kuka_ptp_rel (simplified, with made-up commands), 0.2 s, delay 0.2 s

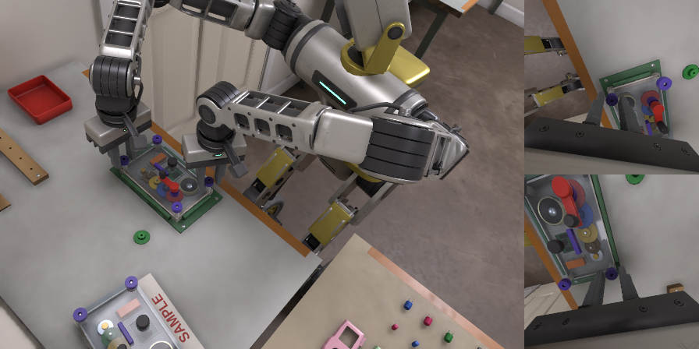R joints 108 38 -105 90 -76 86 -47, 488 -184 57, 0 0 -100, 99 12 0, 25. L joints 124 2 -116 95 -55 67 144, 377 -45 57, 0 0 -100, 92 -39 0, 26. Torso joints 254. Base. Camera 719 316 737, -51 -36 -78, -74 65 18

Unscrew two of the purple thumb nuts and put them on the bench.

R: PTP_REL {A1 0.86, A2 -0.23, A3 -1.34, A4 -0.09, A5 0.91, A6 -0.73, A7 25.33}
L: PTP_REL {A1 -3.23, A2 1.22, A3 3.49, A4 -0.19, A5 -3.71, A6 3.17, A7 -23.93}
